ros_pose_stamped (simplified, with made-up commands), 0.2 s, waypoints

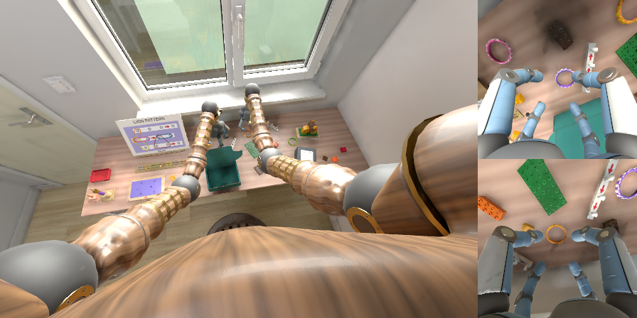R 755 -231 875, 0 0 -100, 87 50 0, 83, tips 0 -51 178, 52 0 179, 0 52 179, -52 0 179. L 694 -2 870, 0 0 -100, 25 -97 0, 84, tips 0 52 179, 52 0 179, 0 -52 179, -51 0 179. Base. Camera 98 -13 1795, 42 -9 -90, -22 -98 0
right_pose: {position: {x: 0.7548, y: -0.2310, z: 0.8746}, orientation: {x: 0.500, y: 0.866, z: 0.000, w: 0.000}}
right_gripper: {position: 0.0834}
right_thumb: {thumb_x: 0.0000, thumb_y: -0.0515, thumb_z: 0.1783}
right_index: {index_x: 0.0515, index_y: 0.0000, index_z: 0.1787}
right_middle: {middle_x: 0.0000, middle_y: 0.0516, middle_z: 0.1787}
right_ring: {ring_x: -0.0515, ring_y: 0.0000, ring_z: 0.1787}
left_pose: {position: {x: 0.6942, y: -0.0016, z: 0.8695}, orientation: {x: 0.992, y: 0.128, z: 0.002, w: 0.001}}
left_gripper: {position: 0.0840}
left_thumb: {thumb_x: 0.0000, thumb_y: 0.0519, thumb_z: 0.1792}
left_index: {index_x: 0.0516, index_y: 0.0000, index_z: 0.1789}
left_middle: {middle_x: 0.0000, middle_y: -0.0516, middle_z: 0.1789}
left_ring: {ring_x: -0.0512, ring_y: 0.0001, ring_z: 0.1787}
base: {forward: 0.0000, left: 0.0000, turn_left: 0.000}

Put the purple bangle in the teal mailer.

right_pose: {position: {x: 0.7548, y: -0.2323, z: 0.8634}, orientation: {x: 0.496, y: 0.868, z: 0.000, w: 0.000}}
right_gripper: {position: 0.0828}
right_index: {index_x: 0.0505, index_y: 0.0000, index_z: 0.1787}
right_middle: {middle_x: 0.0000, middle_y: 0.0506, middle_z: 0.1787}
right_ring: {ring_x: -0.0505, ring_y: 0.0000, ring_z: 0.1787}
left_pose: {position: {x: 0.6906, y: -0.0052, z: 0.8595}, orientation: {x: 0.991, y: 0.133, z: 0.001, w: 0.001}}
left_gripper: {position: 0.0826}
left_thumb: {thumb_x: 0.0000, thumb_y: 0.0509, thumb_z: 0.1792}
left_index: {index_x: 0.0513, index_y: 0.0000, index_z: 0.1788}
left_middle: {middle_x: 0.0000, middle_y: -0.0513, middle_z: 0.1788}
left_ring: {ring_x: -0.0502, ring_y: 0.0001, ring_z: 0.1787}
